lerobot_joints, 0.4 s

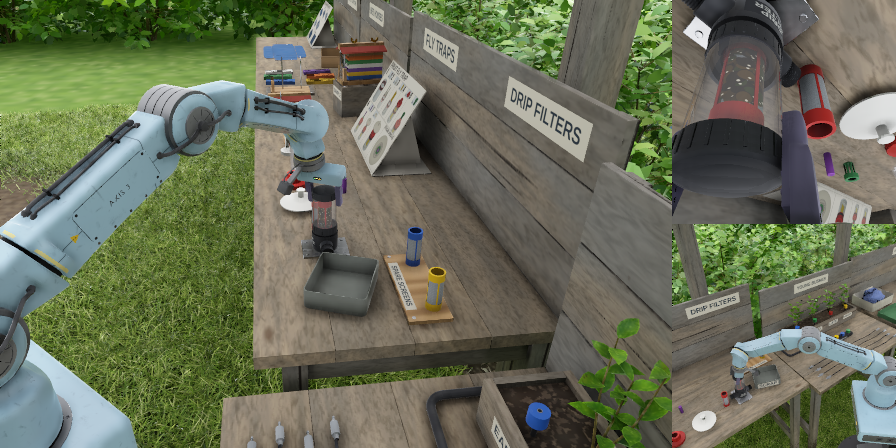R joints -3 59 -1 53 -13 65 -34, 782 34 135, 20 5 -98, -27 96 -1, 56. Torso joints 575. Camera -60 -641 669, 71 51 -49, 59 -81 1
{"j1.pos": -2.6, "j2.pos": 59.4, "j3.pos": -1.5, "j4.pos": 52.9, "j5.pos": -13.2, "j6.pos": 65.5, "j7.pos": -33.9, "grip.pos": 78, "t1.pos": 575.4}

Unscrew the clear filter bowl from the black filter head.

{"j1.pos": 5.7, "j2.pos": 59.5, "j3.pos": 11.9, "j4.pos": 53.4, "j5.pos": -20.3, "j6.pos": 71.6, "j7.pos": -78.9, "grip.pos": 65, "t1.pos": 575.4}
